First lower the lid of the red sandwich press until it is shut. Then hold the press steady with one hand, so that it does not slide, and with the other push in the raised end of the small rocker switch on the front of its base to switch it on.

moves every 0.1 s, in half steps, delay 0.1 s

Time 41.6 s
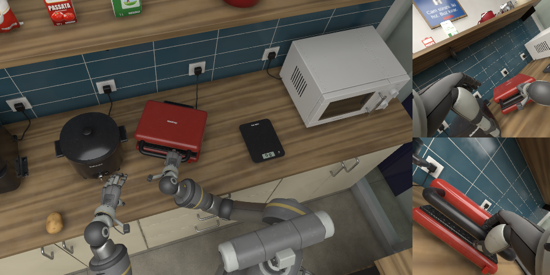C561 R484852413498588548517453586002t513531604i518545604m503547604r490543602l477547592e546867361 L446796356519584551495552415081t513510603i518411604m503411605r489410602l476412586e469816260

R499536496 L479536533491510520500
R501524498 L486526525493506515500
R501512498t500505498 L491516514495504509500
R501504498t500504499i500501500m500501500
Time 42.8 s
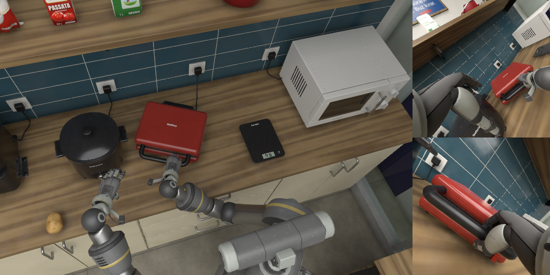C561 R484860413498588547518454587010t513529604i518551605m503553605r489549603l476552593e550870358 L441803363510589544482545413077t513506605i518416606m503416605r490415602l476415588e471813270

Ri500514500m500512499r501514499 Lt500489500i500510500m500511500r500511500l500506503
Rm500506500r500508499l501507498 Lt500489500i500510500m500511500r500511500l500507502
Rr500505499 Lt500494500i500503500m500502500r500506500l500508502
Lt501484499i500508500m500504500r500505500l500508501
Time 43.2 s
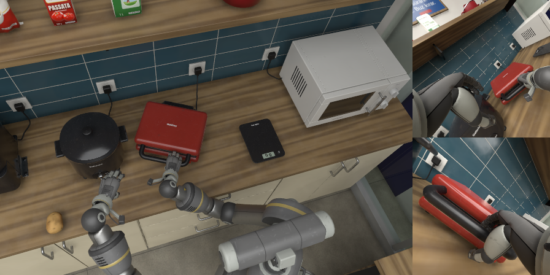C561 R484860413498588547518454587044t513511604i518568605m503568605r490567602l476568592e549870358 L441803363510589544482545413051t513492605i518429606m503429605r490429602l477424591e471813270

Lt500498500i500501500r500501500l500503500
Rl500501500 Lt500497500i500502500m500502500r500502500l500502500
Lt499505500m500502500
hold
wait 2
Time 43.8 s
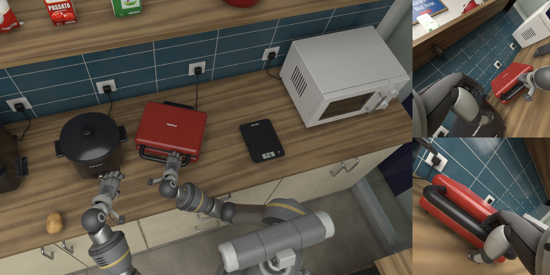C561 R484860413498588547518455587045t513510604i518568605m503569605r489569602l477571591e549870358 L441803363510589544482545413044t512489604i518432606m503432605r490432602l477430592e471813270

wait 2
R501492496 L506504506
R503482490 L515512518
R507470479501498498500 L530522533
R514462469503494497500 L542530545
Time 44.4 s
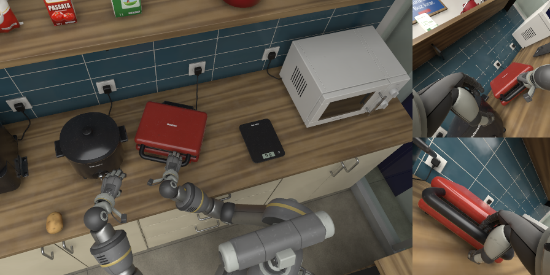C561 R484857411498588547518454587045t513510604i518568605m503569605r489569602l477571591e549870358 L443805366510589544482545413045t512489604i518432606m503432605r490432602l477430592e471814271

R529458455505490497500e513510498 L553540557e509524518
R548462442506488495500e527520496 L560550568
R563474434506486494500e543530491 L564554571
R573494435509486492500e557538487 L563558573
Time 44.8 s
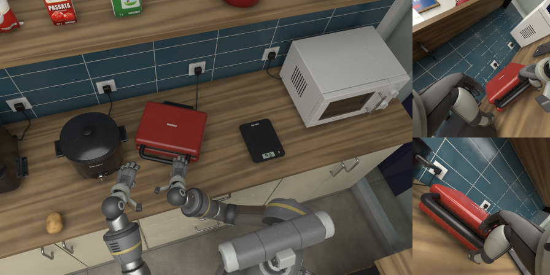C561 R492849401496587550510451586045t513510604i518568605m503569605r489569602l477571591e552872357 L455814378510589544482545413045t512489604i518432606m503432605r490432602l477430592e473819275

R577514443509486492500e573542488 L559560571
R577532449507486492500e586544487 L557566571500498500500
R567544461506486494500e591538491 L551570569
R550552474506488494500 L546576565
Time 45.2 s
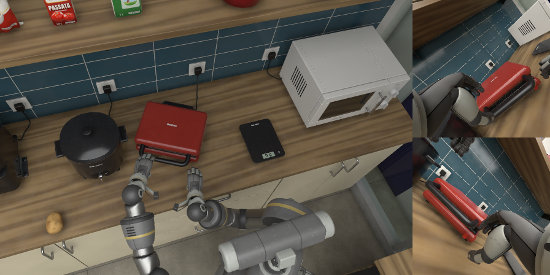C561 R508853389495584554498446584045t513510604i518568605m503569605r489569602l477571591e567881354 L467828394510589544482545413045t512489604i518432606m503432605r490432602l477430592e478825284

R530550491506492495500 L536574560
R517542499503494497500 L526570550
R508526502503496499500 L518556537e523514526
L511542525e512502516
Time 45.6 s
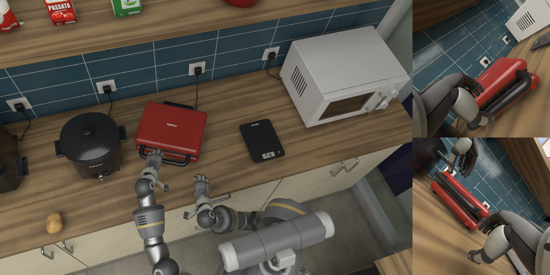C561 R514862387494582557491443582045t513510604i518568605m503569605r489569602l477571591e582886353 L474843405510589544482545413045t512489604i518432606m503432605r490432602l477430592e485831293

L504526514e504496508
hold
R500502500
hold
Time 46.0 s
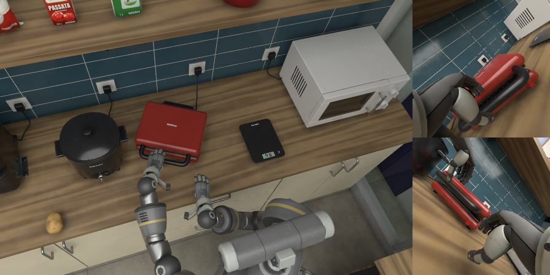C561 R514863387494582557491442581045t513510604i518568605m503569605r489569602l477571591e584886353 L475848408509589544482545413045t512489604i518432606m503432605r490432602l477430592e486831295

L500500500
hold
Ri500501500
Rt515507501i501509500m500505501r500501500
Rt537526494i502528494m500518501r499509500l499503499
Rt545546480i504543483m500540495r498524498l496513496
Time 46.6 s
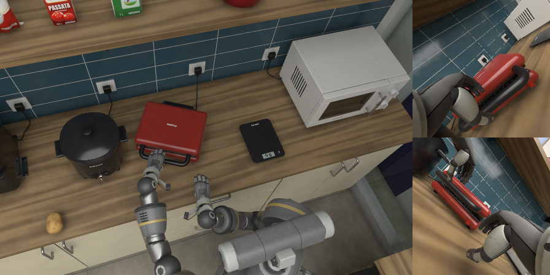C561 R514863387494582557491442581047t520513605i518573606m503571606r489570602l477571591e584886353 L475848408509589544482545413045t512489604i518432606m503432605r490432602l477430592e486831295

Rt530559465i504537481m500550483r497542488l493521490
Rt500556462i503525482m500541479r497541481l492525485
Rr498527483l494518487
Rt495513489i501506494
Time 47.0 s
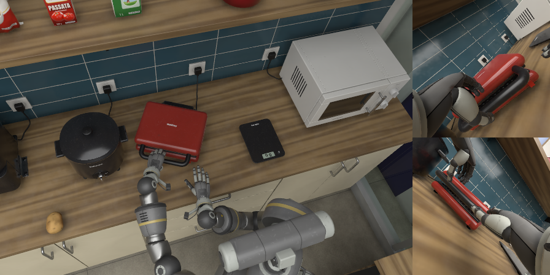C561 R514863387494582557491442581031t558577569i522616586m503624590r486614589l469595580e584886353 L475848408509589544482545413045t512489604i518432606m503432605r490432602l477430592e486831295

Rt497501500i501498502m501492507r500501499
Rt496493509i501491508m501450520r501478514l500491506
Rt487488514i501480516m501414499r504432512l506458513
Rt480485513i501478515m501419462r506415478l513434491
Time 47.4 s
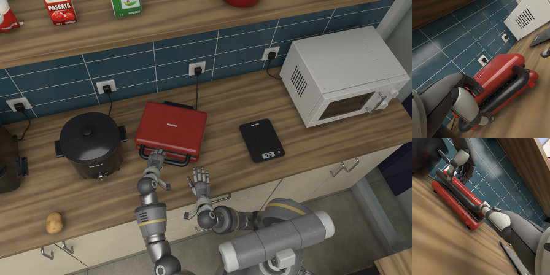C561 R514863387494582557491442581013t549581569i523613588m504599604r486607593l468595579e584886353 L475848408509589544482545413045t512489604i518432606m503432605r490432602l477430592e486831295

Rt481488507m500454449r505438453l512443467
Rt487493504i500491505r503475456l511472462
Rt495498499i500496502l505495478
Rt499498500m500500496r500500494l501500493
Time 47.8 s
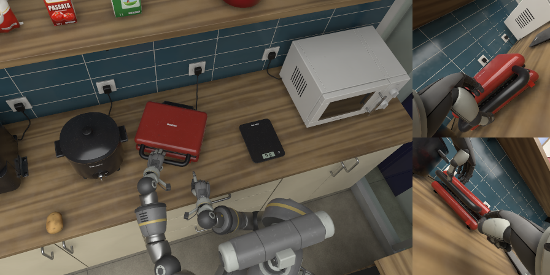C561 R514863387494582557491442581000t528567580i524594601m505533556r492531555l481531552e584886353 L475848408509589544482545413045t512489604i518432606m503432605r490432602l477430592e486831295

Rr500501496l500500495 L499506502t500498500i500502500m500502500r500502500l500502500
R497508503l500501496 L502526513t500495500i500505500m500505500r500505500l500505500e507496511
R494516506 L503544522501500503500m500505500r500505500e511492518
R490526512 L503546524t500495500i500505500m500505500r500505500l500504500e514492521
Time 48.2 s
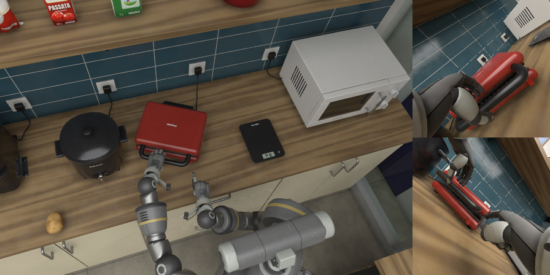C561 R514864387494582557491442581000t528566579i524593602m505533554r492532550l481531546e584886353 L475851410509589544482545413039t512487604i518435606m504435605r490435602l477433592e487831296

R487530515 L502538520t500496500i500506500m500505500r500505500l500505500e514496521
R488532517 L502526513t500496500i500506500m500505500r500505500l500505500e512498516
R488532519 L501518509t500496500i500506500m500505500r500505500l500505500e507498511
R489530522 Lt500496500i500506500m500505500r500505500l500505500
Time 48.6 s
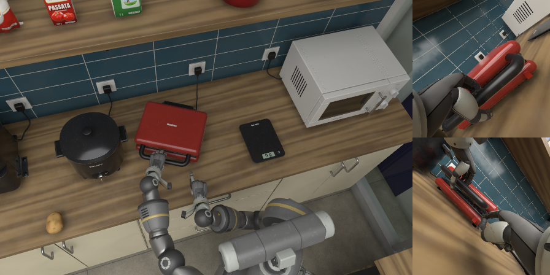C561 R511870391494582557491442581000t528566579i524593602m505533554r492532549l482532546e586886354 L476858414508589545482546413028t512482604i518442606m504441605r490441602l477439592e490830300

R490528524 Lt500496500i500506500m500505500r500505500l500505500
R492522525 Lt500496500i500506500m500505500r500505500l500505500
R495516522 Lt500496500i500506500m500505500r500505500l500505500
R496510518 L501504498t500496500i500506500m500505500r500505500l500505500
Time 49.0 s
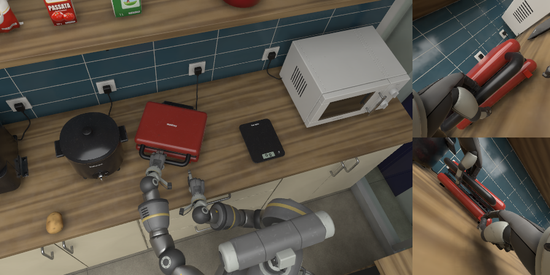C561 R509876396494582557491442581000t528566579i524593602m505533554r492532549l482532546e587886355 L476859414508589545482546413017t513477604i518449606m504447605r490447602l477445592e490830301

R496508511 L499506497t500495500i500507500m500505500r500505500l500505500
R498504506 L499508497t500495500i500507500m500505500r500505500l500504500e495496496
L499508496t500495500i500502499m500505500r500505500l500500499e493494496
Lt500495500i500503498m500506500r500505500l500499500e495498496
